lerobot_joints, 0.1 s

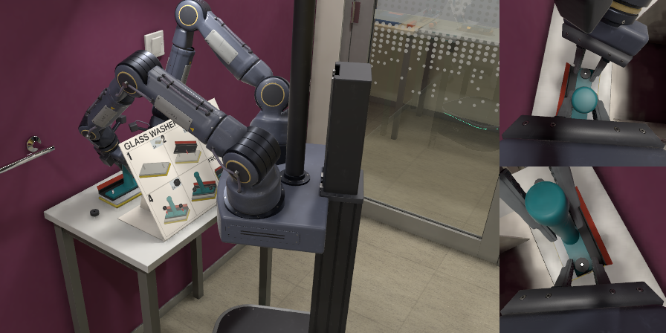R joints -3 50 -12 113 97 8 34, 479 -149 844, 31 29 -90, 69 -72 0, 34. L joints -23 68 -7 71 22 51 72, 508 -91 889, -20 -45 -87, -92 40 0, 31. Torso joints 582. Base. Camera -121 1331 1741, 14 -86 -49, -99 -17 1
{"right_j1.pos": -2.8, "right_j2.pos": 50.0, "right_j3.pos": -11.7, "right_j4.pos": 113.2, "right_j5.pos": 97.2, "right_j6.pos": 8.0, "right_j7.pos": 33.8, "right_grip.pos": 31, "left_j1.pos": -22.6, "left_j2.pos": 68.4, "left_j3.pos": -7.3, "left_j4.pos": 71.4, "left_j5.pos": 22.4, "left_j6.pos": 51.0, "left_j7.pos": 72.2, "left_grip.pos": 28, "t1.pos": 582.3, "forward.pos": 0.0, "left.pos": 0.0, "turn_left.pos": 0.0}

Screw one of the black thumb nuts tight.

{"right_j1.pos": -5.7, "right_j2.pos": 50.7, "right_j3.pos": -16.9, "right_j4.pos": 111.7, "right_j5.pos": 79.5, "right_j6.pos": 14.0, "right_j7.pos": 46.0, "right_grip.pos": 31, "left_j1.pos": -22.7, "left_j2.pos": 68.8, "left_j3.pos": -7.3, "left_j4.pos": 71.6, "left_j5.pos": 22.4, "left_j6.pos": 50.5, "left_j7.pos": 72.3, "left_grip.pos": 0, "t1.pos": 581.5, "forward.pos": 0.2, "left.pos": 0.0, "turn_left.pos": 0.0}
